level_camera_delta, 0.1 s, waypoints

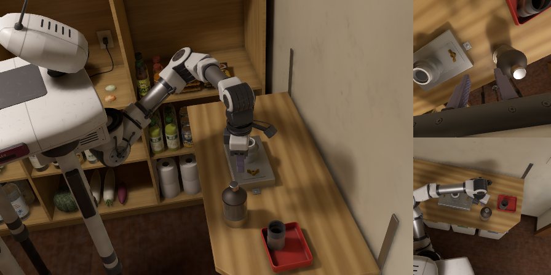R 32 834 861, 0 100 0, -15 0 -99, 44. Base. Camera 1007, -5 65 76, 100 8 0

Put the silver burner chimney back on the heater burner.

R476494436500469500500 B500500500
